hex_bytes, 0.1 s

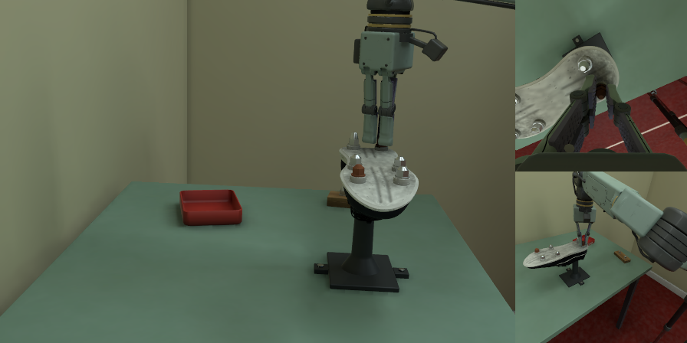R 191 181 963, 0 100 0, 55 0 84, 13. Base. Camera 399, 1 25 97, 100 -3 0

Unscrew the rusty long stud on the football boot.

800800800800800800CF0800800800
